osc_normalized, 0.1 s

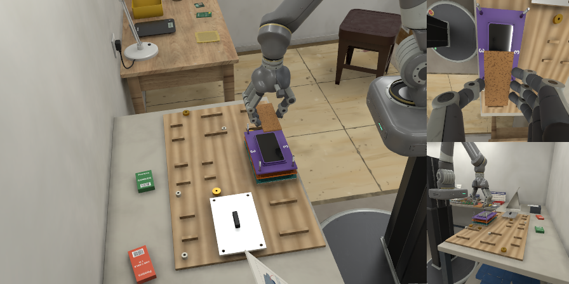R 465 -48 163, 6 -3 -100, 99 15 5, 52, tips 0 -39 176, 30 36 178, 0 36 178, -30 36 178. Base. Camera 560 1025 966, 6 -76 -65, -100 -2 -7

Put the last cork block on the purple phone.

[-0.001, 0.086, -0.017, 0.013, 0.000, -0.001, 0.52, 0.000, 0.000, 0.000, 0.000, 0.000, 0.000, 0.000, 0.000, 0.000, 0.000, 0.000, 0.000, 0.000, 0.000, 0.000]
